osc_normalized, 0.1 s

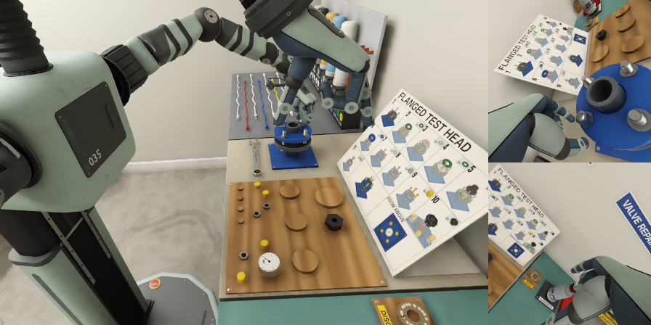R 510 -103 426, -1 0 -100, 100 1 -1, 61, tips 13 -11 103, 13 89 104, 5 37 62, -9 34 56. L 538 495 117, 0 -1 -100, -80 60 -1, 18, tips 12 -18 105, 13 -60 106, 5 -36 62, -8 -34 55. Base. Camera 464 -390 573, -14 79 -59, 99 13 -6

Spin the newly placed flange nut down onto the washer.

[-0.004, -0.001, 0.002, 0.000, 0.000, 0.000, -0.50, 0.000, 0.000, 0.000, 0.000, 0.000, 0.000, 0.000, 0.000, 0.000, 0.000, 0.000, 0.000, -0.044, -0.035, 0.001, 0.000, 0.000, 0.000, 0.56, 0.000, 0.000, 0.000, 0.000, 0.000, 0.000, 0.000, 0.000, 0.000, 0.000, 0.000, 0.000, 0.000, 0.000, 0.000]
